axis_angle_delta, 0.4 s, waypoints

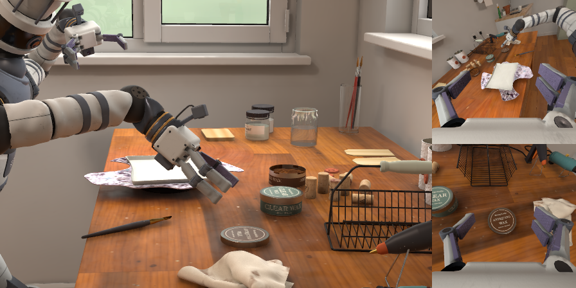R 545 -421 95, 74 -29 -61, -29 -95 12, 108. L 288 128 279, 43 -86 -29, -90 -36 -25, 120. Camera 410 -1655 452, 9 97 -22, 100 -9 1

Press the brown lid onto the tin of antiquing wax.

right position: 0.2 -0.1 -1.8; rotation: -0.29 -0.68 0.67 0.2
left position: 0.0 0.0 0.0
